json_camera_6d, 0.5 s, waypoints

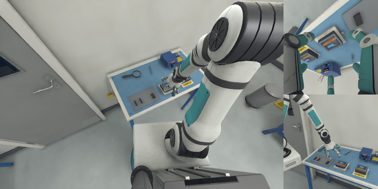R 222 -77 867, 3 15 99, -46 -88 15, 120, tips 0 -68 147, 69 -22 147, 39 55 147, -40 55 147, -68 -22 147. Camera 902, 0 -49 -87
{"arm": {"position": [0.222, -0.077, 0.867], "rotation": [-0.889, 0.456, -0.038, -0.456, -0.878, 0.147], "gripper": 0.120, "thumb": [0.000, -0.068, 0.147], "index": [0.069, -0.022, 0.147], "middle": [0.039, 0.055, 0.147], "ring": [-0.040, 0.055, 0.147], "little": [-0.068, -0.022, 0.147]}}

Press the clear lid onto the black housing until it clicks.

{"done": true}
